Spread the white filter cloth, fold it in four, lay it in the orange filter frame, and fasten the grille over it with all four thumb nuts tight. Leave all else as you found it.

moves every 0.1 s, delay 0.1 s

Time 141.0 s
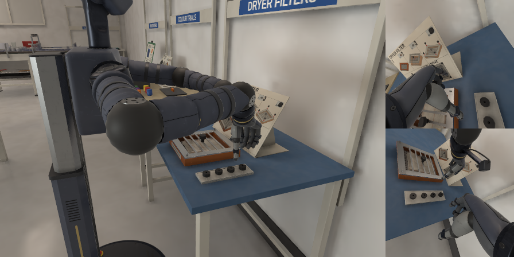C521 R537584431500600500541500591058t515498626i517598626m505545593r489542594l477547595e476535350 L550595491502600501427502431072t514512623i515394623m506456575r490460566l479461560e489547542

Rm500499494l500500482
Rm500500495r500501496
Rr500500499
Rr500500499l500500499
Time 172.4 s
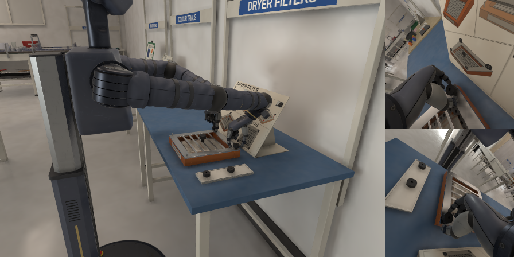C521 R549615508499600500400499495022t515521625i515573626m507543574r490540566l478539559e518551463 L531615562500600500512500401022t515479624i515427626m507457574r490460566l478461559e472544583

L500500500
hold
Rt500502500i500498500 Li500502500
Rt500506500i500494500 Lt500496500i500506500
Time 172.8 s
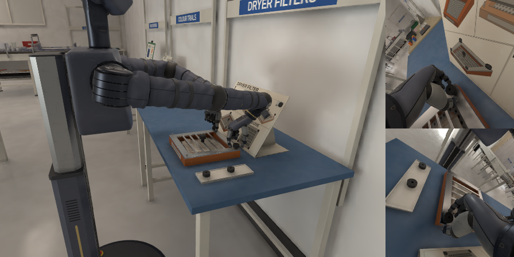C521 R549615508500600500400500495022t515521625i515573626m507543574r490540566l478539559e518551463 L531615562500600500512500401022t515479624i515427626m507457574r490460566l478461559e472544583

R500500500500501500500t500506500 L499499500500501500500
R500500500500502500500t500506500i500494500 L500500500500502500500t500496500i500506500
R500500500500502500500t500505498i500494498 L500500500500502500500t500496500
R500500500500502500500t501517494i502482494m500500497r500500498l501500498 L500500500500502500500i500502499
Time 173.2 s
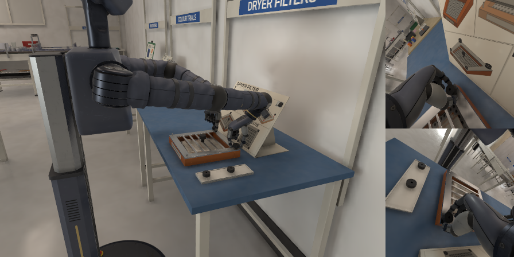C521 R549615508500600500400500497015t515526625i515568626m507543574r490540566l478539559e518551463 L531615562500600500511500401016t515476624i515433626m507457574r490460566l478461559e472544583

R500500500500502500500t503527490i504473490r500500497 L500500500500503500500t500497500i500501499
R500499500500509500500t504530488i505470488m500500497l501500497 L500500500500510500500t500494499i501509498
R500499500500521500500t505536484i507464483m500500497r500500497l501500497e514499468 L500499500500521500500t502481494i504522493m500500497r500500497l501500498
R500499500501533500500t504536484m500500497r500500497 L500499500500532500500t503468488i506534486e486487518
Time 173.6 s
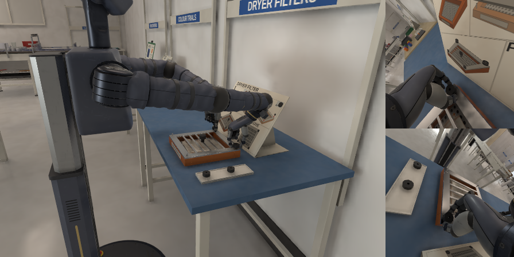C521 R549615508500600499400500508012t516529624i515566625m507544571r490540563l479539557e519551459 L531615562500600500498500400013t515474624i515434625m507457574r490460566l478461559e471544584

R500499499501543500500m500500497l500500498 L500500499500542500500t504465485i507536483m500500497l501500497
R500499499501548500500t502533486i506467485m500500497r500500497l500500498e511503435 L500499499500548500500t504467486i506534484m500500497r500500497
R500499500500550500500t502529489i505471488m500500497l500500498 L500499500499549500500t504470488i505531486m500500497l501500498
R500499500501550500500t502526491i505473490m500500497r500501497l500501498e502495444 L499500500499549500500t503474490i505528489m500500497r500500497l501499498e469489526
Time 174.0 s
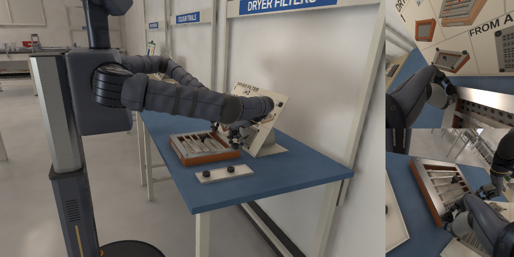C521 R550615508500600499426501567011t515529624i516566625m507544567r490540560l479539554e526552435 L531615562499600500438500422011t515473624i515436625m507457570r490460562l479461556e463538594

R500499500501548500500t503524492i502475491m500500497l500501498 L499499500499548499500t502478493i504522492m500500497r500500497l500500498
R499499500501543500500t506524492r500501498e500481465 L500499500499543499500t500485496i503516495m500500497l500500498
R499499500501536500500t508526491i498475490m500501498r500501499l500501499e502469480 L500499500500535499500t500489497i502513496m500500497r500499497l500500498
R500499501501530500500t506525491i502477491e503458494 L500500500500529500500t499491498i501511497m500500497l500499498
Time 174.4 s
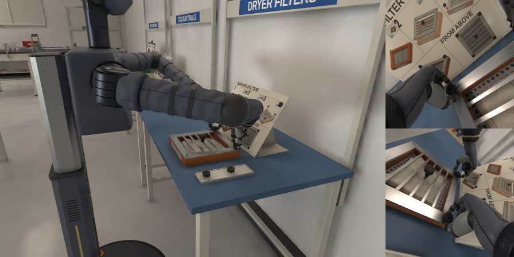C521 R549615508500600499486501599012t514528624i516566625m507544564r490541557l479540552e526547415 L531615562500600500402500479012t516473624i516435625m507456566r490460559l479460554e450534603

R500499500500528500500t504523492i504479493r499501499l500501499 L499500500499527501500t500491498i501510497m500499498r500499498l500499498
R500499500500525500500t502521493i503481494r499501499l500501499e501464509 L499500501499524500500t500487497i502514496r500499498e500483499
R500499500500522500500t501520494i503482494e500473509 L499500501499521500500t501482495i503519494r500499499l500499499
R499499500500520500500t502519494r500502499 L499500500500520500500t501479494i503522493m500499499
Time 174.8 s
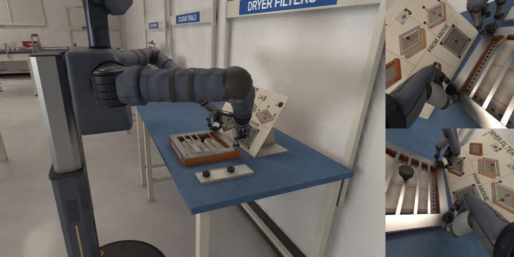C521 R550615508500600500521500598013t516528624i515566625m507545563r490542556l478541551e527531416 L531616562500600500401500515013t515474624i515435625m507456564r490459557l478459552e448529605

R499499500500520500500 L500500500500519500500r500498499e503491497
R499499501500520500500t502519494 L500500501500519500500t501480494i504521493e498508502
R500499501500522500500t502521493i504480493 L500500501501521500500t501482495i504519494e492526507
R500499501500523500500t502523492i504478492 L500500501500523500500t500484495i503517494e490535508
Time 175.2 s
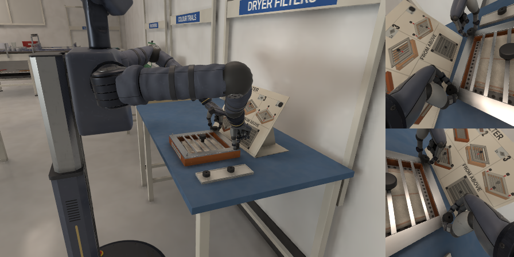C521 R549615508500600500553500585013t516528624i515566625m507545563r490543556l478542551e527528417 L531615562500600500412500547013t516473624i515436626m507455563r490457556l478458551e448526604

R500499501500524500500i503477492e501507501 L500500501500524500500t500485496i502515495e493536504
R500499501500525500500t503526491i503475491 L500500500500525500500t500487497i501514496e497533500
R500499501500532500500 L500500501500532500500t500485496i502514496
R500499501500542500500t503525492i504477492 L499500501500542500500t500483495i502516495
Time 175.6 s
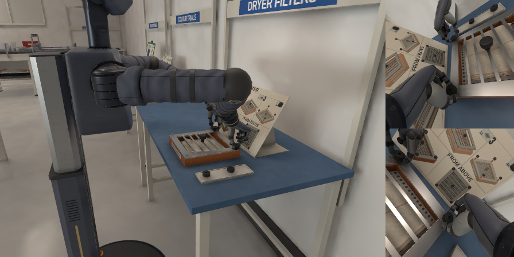C521 R549615508500600500581500559012t515528624i515566625m507545563r490543556l478542551e528532419 L531615562500600500435500576014t516474624i516435626m507455563r490457556l478458551e446541606

R501499501500547500500t503523492i504477492 L500500501500548500500t500485496i502516495
R501499501499549500500t503522493i504479493e498510541 L500500501500549500500t499486496
R500499501499550500500t502521494i503481494 L500500501500550500500e541505467
R501500501499551500500t503520494i503482494e494512541 L501500501501550501500i502515495
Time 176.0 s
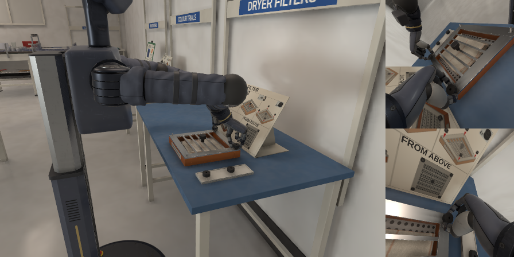C521 R549615508500600501600500492013t515527624i516566625m507545563r490543556l478542551e528538431 L530615562501600500501500600013t517473624i515435626m507455563r490457556l478458551e457548597

R501499501499551500500t504519494i502483494 L501500501501550501500
R500499501499550500500t504518495i502484495 L501500501501550501500e539496453
R500499501499544501500 L501499500501544501500t499484495i503519494
R500499500499535501500t505521494i503482494 L501499500502536500500t500480494i504523492
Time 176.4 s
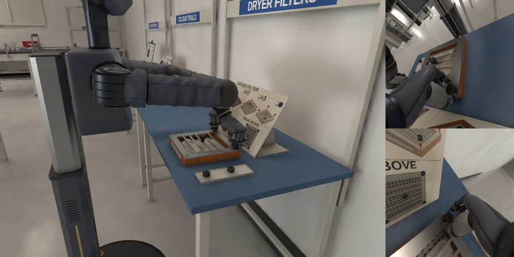C521 R549615508501600500568500426013t513527624i515566625m507545563r490543556l478542551e525544448 L530615562500600499569501573013t516473624i515434625m507455563r490457556l478458551e474549580

R500499500500522500500i503481494 L501499500502523500500i504524492
R500499500500509500500 Lt499479494
Lt499480494i503523492
Rt504519494i503482494 Lt499481494i503522492
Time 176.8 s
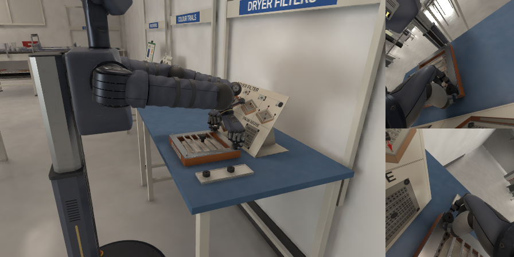C521 R549615508501600500546500411013t514528624i515566625m507545563r490543556l478542551e522548455 L530615562500600499586500552013t516472624i516435626m507455563r490457556l478458551e479548571

Rt504517495i503484495 Lt499484495i502518494
Rt502508498i501492498 Lt500493498i501508498
R501499500500499501500t500499500i500501500 L501499500501499500500t500501500i501500500
R501499500500490501500t500498500i500502500 L501499500501490500500t500502500i501498500
R500500500500478501500t500497500i500502500e506492487 L501500500501477500500t500503500i500498500
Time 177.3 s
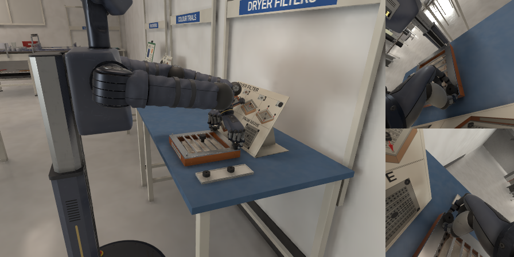C521 R549615508501600500548500412015t514527624i515568625m507545563r490543556l478542551e522548455 L530615562500600499584500554015t516474624i516433626m507455563r490457556l478458551e479548571

R500500500500466501500t500497500i500504500 L500500501501465500500t500504500i500497500
R500500499500456500500t500495500i500504500m500499504r500499502l500499501e511484470 L499500501500456500500t500505500i500494499m500501504r500501502l500501501e473499539
R499500499500451500500t501496500m500499506r500498506l501498505 L499500500500452500500i500495499m500501506r500502506l500501503
R499500499500451501500m500500506r500498504l500498504 L499500500500450500500t499502500r500502504l501503504
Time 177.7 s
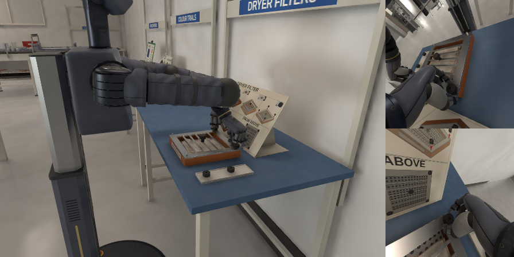C521 R550615508500600500588500452021t514522624i515572625m507544565r490543557l478541551e525543445 L531616562500600500542500591021t516478624i516428625m507456565r490457557l478459552e472549583

R499500499500451501500m499500506r500498506l501499506e506485461 L499499500500450500500i499500500m499500506r500503504l501501505e457497539
R499500500500451500500m499500505r500499505 L499499500500450499500m499500506r500502504
R500499500501452500500m500500502r500499505l501500504e501488462 L499499500499452499500l500500503e462489528
R500499499501455500500m500500502r500500502l500500502 L499500500499454499500m500500502
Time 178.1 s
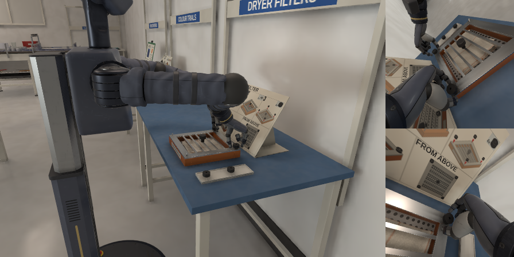C521 R549615508500600499597500526023t515521624i515573625m506543572r490540564l479540558e528537429 L531615562499600501468499595023t515479624i515426625m506456572r490461563l479460557e454547600

R500500499501461500500m500500502r500500501 L500500499500460499500m500500501r500500502l500500502e479478514
R501500499501469501500 L500500499500469500500
R502500500500475501500e499489492 L500500500500474500500r500499501e497477503
R501500500500476500500 L499501500500476500500r500499501
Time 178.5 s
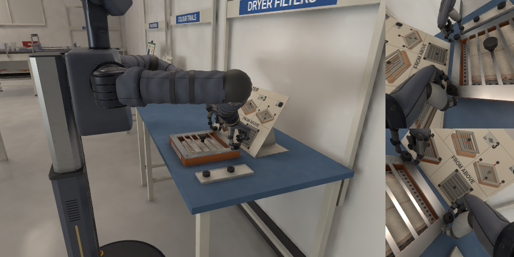C521 R549615508500600500572500570023t515521624i515573625m506543574r490540565l478539559e528533417 L531615562500600500426499567023t515479624i515426625m506456574r490461565l478461559e445539606

R500500500501477500500e499480504 L499500500500477500500e505474497
R500500500501479501500 L499500500500479500500
R501499500500480501500 L500499499500480500500
R501499500500481500500e500501499 L500500499500480500500
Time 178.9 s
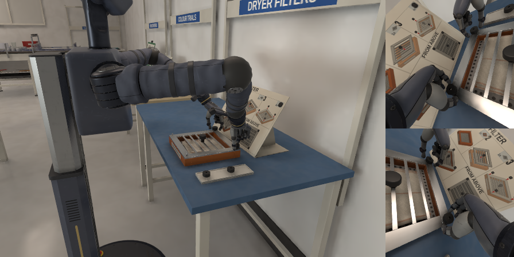C521 R549616508499600500540500592023t515521624i515573625m506543574r490540566l478539559e527525419 L530615562500600500406499534023t515479624i515426625m506456574r490460566l478461559e447529605

R501499501500481499500e501522487 L500500500500480500500
R500501500500480500500e501537483 L501500500500479500500
R500500499500475500500e499546486 L501500500500475500500e503506499
R500500499500470500500e497548494 L501499500500471500500
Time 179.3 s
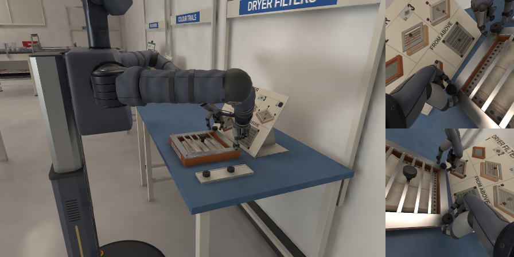C521 R549615508500600500515500599023t515521624i515573625m506543574r490540566l478539559e527532416 L530616562499600500400499508023t515479624i515426625m506456574r490460566l478461559e446532605

R500500499500468500500e496543504 L500500500500468500500
R500501500500461500500 L500500500500461500500
R500501500500454500500 L500500500500454500500
R500500501500451500500 L500501500500451500500
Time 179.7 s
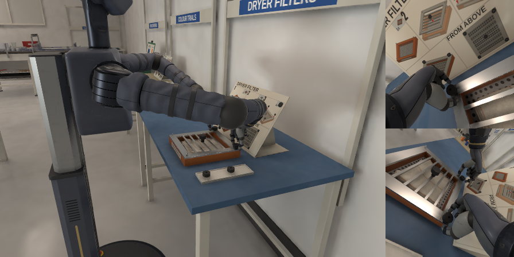C521 R549615508500600500457500590023t515521624i515573625m506543574r490540566l478539559e526550418 L531615562500600499413500450023t515479624i515426625m506456574r490460566l478461559e452536602

R500500500500450500500 L500501499500450501500e533511473
R500500500500449500500 L500500499501450501500
R500499501500450499500 L499500499501451501500e530511470
R500499501499458499500 L499501499500458501500
